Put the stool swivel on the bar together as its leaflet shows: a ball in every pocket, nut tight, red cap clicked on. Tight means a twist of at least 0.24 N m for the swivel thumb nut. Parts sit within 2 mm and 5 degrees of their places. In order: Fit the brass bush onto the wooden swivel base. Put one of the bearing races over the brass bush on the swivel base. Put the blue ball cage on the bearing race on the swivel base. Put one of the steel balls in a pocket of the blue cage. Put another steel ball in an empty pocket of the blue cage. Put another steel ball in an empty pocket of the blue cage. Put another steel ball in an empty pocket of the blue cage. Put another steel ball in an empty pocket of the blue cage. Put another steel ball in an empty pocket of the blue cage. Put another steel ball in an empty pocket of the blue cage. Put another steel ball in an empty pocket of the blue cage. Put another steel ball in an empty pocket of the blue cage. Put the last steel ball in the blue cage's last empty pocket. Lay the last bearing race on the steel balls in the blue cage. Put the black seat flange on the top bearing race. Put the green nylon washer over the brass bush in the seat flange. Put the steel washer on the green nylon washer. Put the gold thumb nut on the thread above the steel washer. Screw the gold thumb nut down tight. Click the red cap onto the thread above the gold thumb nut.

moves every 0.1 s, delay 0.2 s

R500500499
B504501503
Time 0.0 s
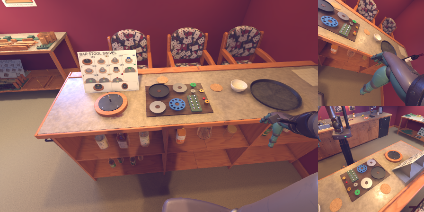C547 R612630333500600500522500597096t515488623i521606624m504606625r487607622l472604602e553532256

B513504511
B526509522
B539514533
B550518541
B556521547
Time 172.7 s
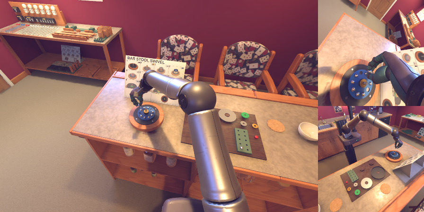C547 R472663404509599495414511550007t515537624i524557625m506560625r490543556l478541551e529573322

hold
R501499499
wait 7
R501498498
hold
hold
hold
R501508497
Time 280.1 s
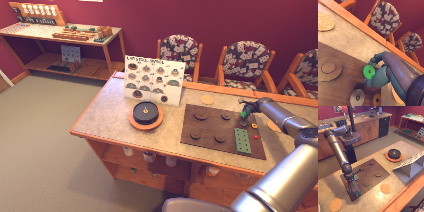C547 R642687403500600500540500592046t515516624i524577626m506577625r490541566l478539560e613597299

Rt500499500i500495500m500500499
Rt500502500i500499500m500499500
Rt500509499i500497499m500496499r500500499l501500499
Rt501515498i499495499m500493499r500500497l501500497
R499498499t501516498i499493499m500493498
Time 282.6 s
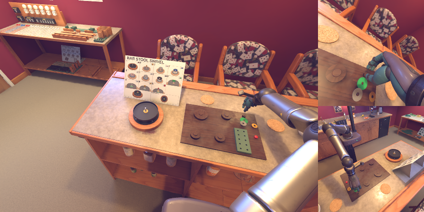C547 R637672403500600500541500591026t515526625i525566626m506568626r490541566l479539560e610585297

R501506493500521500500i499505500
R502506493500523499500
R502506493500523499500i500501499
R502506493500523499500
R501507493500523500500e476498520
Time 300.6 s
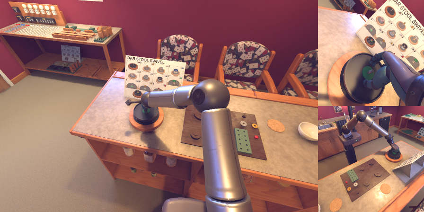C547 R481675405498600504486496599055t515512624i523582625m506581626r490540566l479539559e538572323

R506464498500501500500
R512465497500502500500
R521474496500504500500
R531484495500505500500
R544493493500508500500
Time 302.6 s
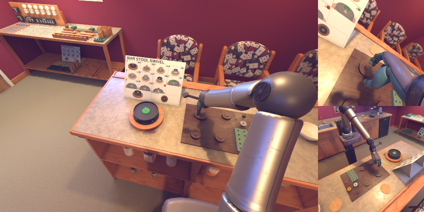C547 R565666395499600502538498592054t515513625i523582625m506581626r490540566l478539560e564553304

R569504491499512500500
R569504491500513500500e522508498
R568504491500513500500
R568504491500513499500
R568504490499512499500
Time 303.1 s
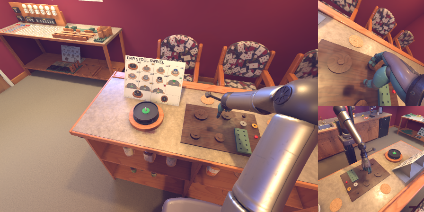C547 R595668391499600501555499584054t515513625i523582625m506581626r490540566l478539560e576556302

R567505490499512500500
R561504491500511500500
R552505493500510500500
R538510495500507499500e513515504
R526516496500505499500e508515509
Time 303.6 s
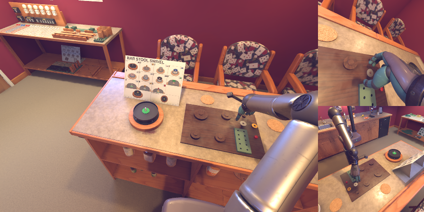C547 R624670388499600500569500572054t515513625i523582625m506581626r490540566l478539560e588561299

R514521498e502514512
R506523498e501513513
R501516499e499509510
R499508499500500500500e499505506
hold
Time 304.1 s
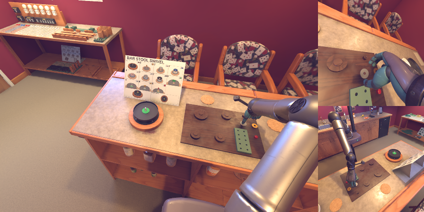C547 R633678387500600500573500568054t515513625i523582625m506581626r490540566l478539560e592567302

hold
R500499499
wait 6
R498499499
hold
hold
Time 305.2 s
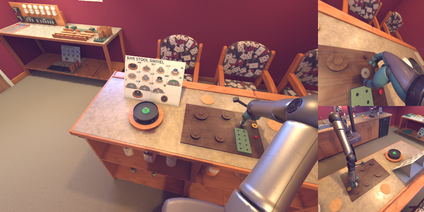C547 R633679387500600500573500568054t515513625i523582625m506581626r490540566l478539560e592568304

hold
R500508499
R500515500
R500520500
R500518500
R499512499
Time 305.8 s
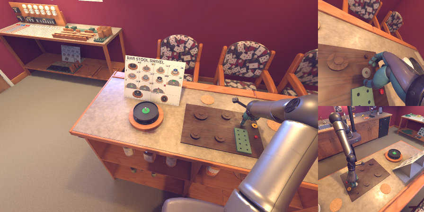C547 R633682387500600500573500568054t515513625i523582625m506581626r490540566l478539560e592569305

R499506498
hold
hold
hold
Rt500505500i500495500m500495500
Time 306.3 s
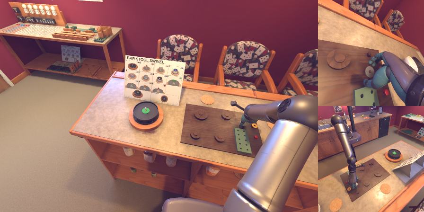C547 R633687387500600500573500568054t515513625i523582625m506581626r490540566l478539560e591572308

hold
Ri500495500m500494500
Rt500504500i500495500m500494500
Rt500504500i500495500m500494500
Rt500504500i500495500m500494500
Rt500504500i500495500m500494500
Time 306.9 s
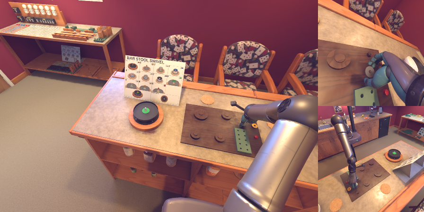C547 R633687387500600500573500568042t515518625i523576625m506574626r490540566l478539560e591572308

Rt500505500i500495500m500499500
Rt500505500i500495500m500500499
Rt500501500i500499500m500497499
Rt500506498i500497499m500493498r500500499l501500499
Rt501511497i499494498m500491497r500500497l501500497
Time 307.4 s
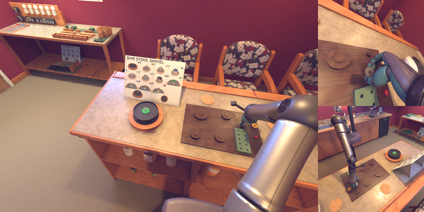C547 R633687387500600500573500568033t515522625i524569626m506571626r490540566l478539560e591572308

R499498499t501515496i499493498m500490497
R499489499r500500497l501500497
R499478499t501514497r500500497l501501497
R498468499
R495464499500499500500r500500497l500500498
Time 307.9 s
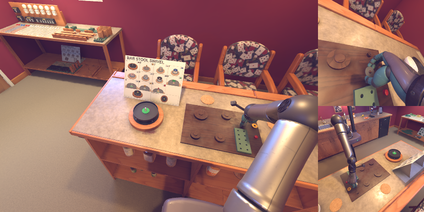C547 R633686387500600500573500568030t515524624i524568625m507570626r490540563l479539557e591572307

R488468500500498500500r500500497l500500498e496483487
R479477501500496500500e490484492
R463486503500493500500
R450492505500491500500r500501498l500501498
R439494506500489500500
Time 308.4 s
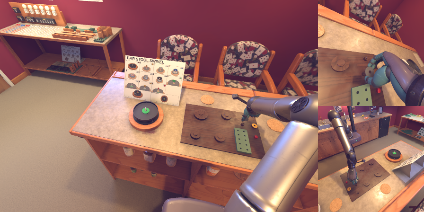C547 R629673387500600500572500570030t515523624i523568625m507569626r490540559l479540553e590564301

R434495506500488500500
R431495506500488500500r499501499l500501499e471487506
R431495506500487500500e471489506
R430495507500487501500e472491506
R431495507500487501500r500502499e475493505
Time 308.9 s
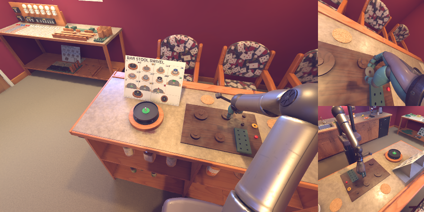C547 R604670390500600500560499580030t515523624i523568625m507569626r490541557l479541551e580558302

R431495507500488500500
R431495506500488500500
R431495506500487500500
R431495506500487501500
R432495506500487501500
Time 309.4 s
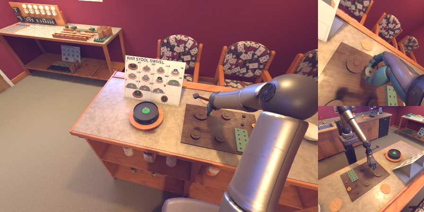C547 R574668394500600500544500590030t515523624i523568625m507569626r490543556l478541551e568555304

R432495507500488500500
R432495507500487500500e480505510
R431495506500487500500
R432494506500487500500
R432494506500487500500
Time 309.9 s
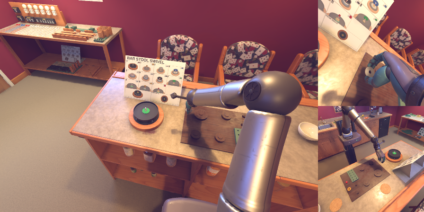C547 R544667398500600500525500597030t515523624i523568625m507569626r490543556l478541551e560555308

R432494507500488501500
R432495506500488501500
R432495506501488501500e478514515
R433495506501487500500e476516516
R436495506501488500500e477517516
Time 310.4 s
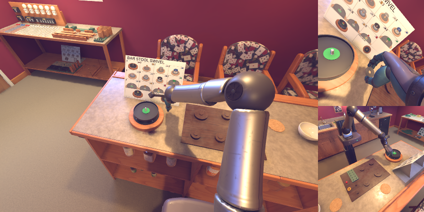C547 R513664401500600500506500600030t515523624i523568625m507569626r490543556l478541551e553559313

R441495505500489500500e480519515
R455499504500492500500e483517513
R468503502500494501500e486515510
R483510501
R492515500501498501500
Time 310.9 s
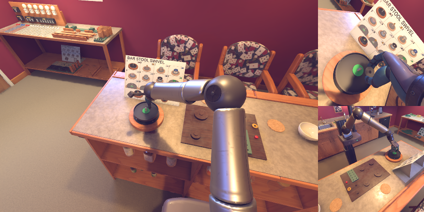C547 R486663404500600500489500599030t515523624i523568625m507569626r490543556l478541551e543566320

R498512499501499500500
hold
hold
hold
hold
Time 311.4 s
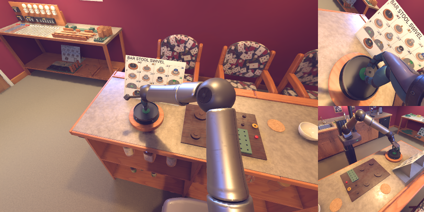C547 R481668405500600500486500599030t515523624i523568625m507569626r490543556l478541551e540570322

hold
hold
R502499498
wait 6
R501502499500500501500
R500505500
R501508500
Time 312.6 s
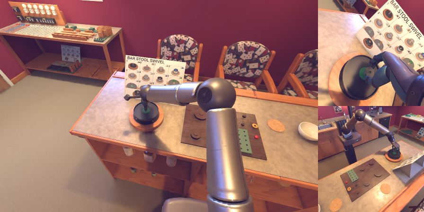C547 R482668405500600500486500599030t515523624i523568625m507569626r490543556l478541551e540570322

R500507500500500501500
R501504499
hold
hold
hold
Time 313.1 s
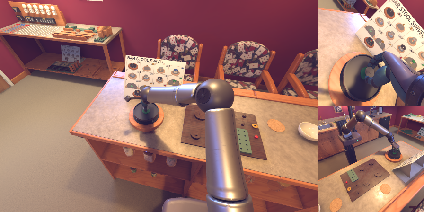C547 R481671405498600500486500599030t516523624i523568625m507569626r490543556l478541551e540571323

R501506499
R501512499499500501500
R501512499
hold
hold
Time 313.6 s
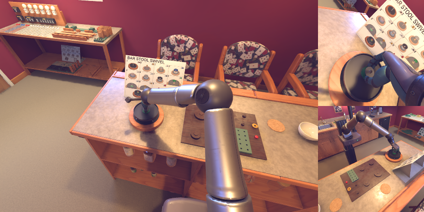C547 R481674405498600499486500599030t516523624i523568625m507569626r490543556l478541551e540572324

hold
Rt500507499i500497500m500496499
Rt500499500i500499500m500499500
Rt500498500i500502500m500502500
Rt500496500i500505500m500505500
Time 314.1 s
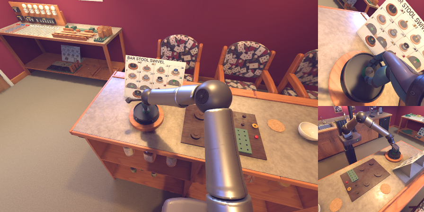C547 R481674405498600499486500599031t516522624i524568625m507569625r490543556l478541551e540573324

Rt500494500i500510500m500510500r500499502l500499501
Rt500494500i500508500m500510500r500497503l500498505
Rt500497500m500506500r500498506l500499504
Rm500501500r500499504
R501492499m500498500l501499504
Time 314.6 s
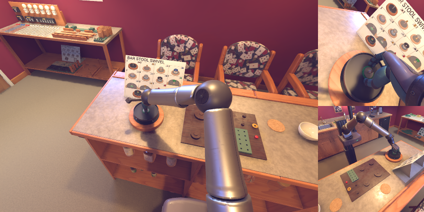C547 R481674405498600499486501599048t516515624i524577625m507579625r490541558l478540553e540573324

R501479499r500500502l501499504
R503468498r500500502l501499504
R507463497r500500502
R515469496500501500500r500500502
R523478496500502500500r500500502
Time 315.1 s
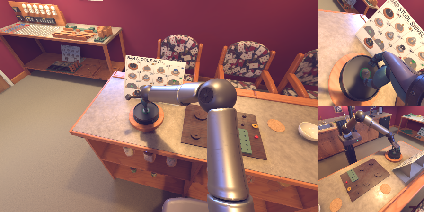C547 R482667405498600499486500599048t516515624i524578625m507578625r490540563l479539559e542571323

R535488495500504500500r500500502
R548496493500505500500e520484487
R558501491500506500500e523483485
R564504490500506500500e525484485
R566504490500506500500e526487485
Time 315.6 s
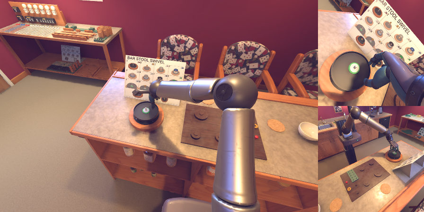C547 R495661403498600500490500600048t516515624i524578625m507578625r490540566l479539559e549564317

R567504490500506500500e526489485
R567505490500506500500e525491485
R567505490500506499500e525493486
R567505490500506499500e525494486
R567505490499507499500e526496487
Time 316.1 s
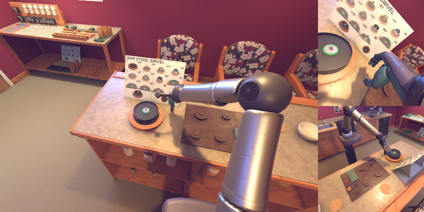C547 R524663400498600500500500600048t516515624i524578625m507578625r490540566l479539559e560558310

R567504490500507500500e527498487
R567504490500507500500e528499487
R567504490500506500500e529501487
R567505490500506500500
R567505490500506500500
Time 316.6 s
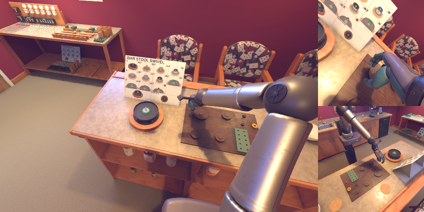C547 R553665396498600500510500600048t516515624i524578625m507578625r490540566l479539559e571555304

R567505491500507499500
R567505491500507499500
R567505490500506499500e534512486
R566504490500506500500e535514484
R566504490500506500500
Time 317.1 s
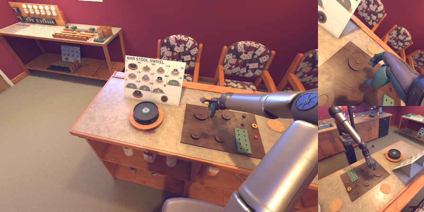C547 R582668392499600500520500598048t516515624i524578625m507578625r490540566l479539559e585558298

R566505490500507500500
R567505490500507499500
R566505491500507499500
R566504491501506500500e532524483
R566504491501506500500
